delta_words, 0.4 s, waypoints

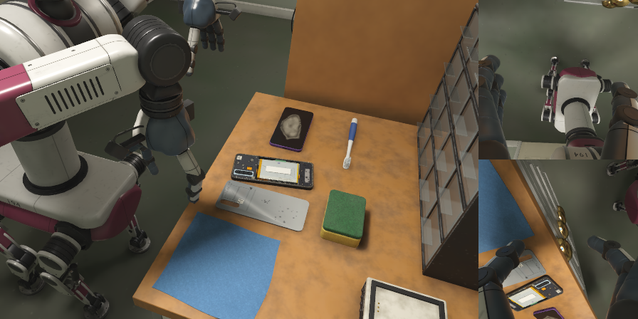R -100 441 438, -1 100 1, -79 -1 62, 76, tips 0 -51 145, 23 103 129, 0 43 145, -23 103 129. L -78 416 850, 0 100 0, -33 0 -95, 126, tips 0 76 145, 23 -74 147, 0 -74 147, -23 -74 147. Camera 511, 2 67 75, 100 -4 0

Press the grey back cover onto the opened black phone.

R right 53 down 4 away 2 ccw 39 close 18t500506498i500499500m500499499r500499500 L right 1 down 1 tipaway 0
